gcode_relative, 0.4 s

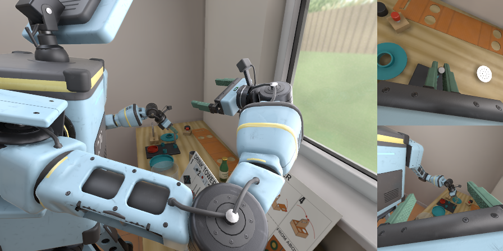R 415 -45 498, -44 89 -7, 81 43 40, 110. L 422 493 128, 64 9 -76, 15 -99 1, 12. Base. Camera 192 -586 641, 26 88 -40, 96 -29 -1

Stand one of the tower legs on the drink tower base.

T2 G91 G1 X0.1 Y-0.2 Z-9.2 A0.0 B0.0 C0.0 S0.3
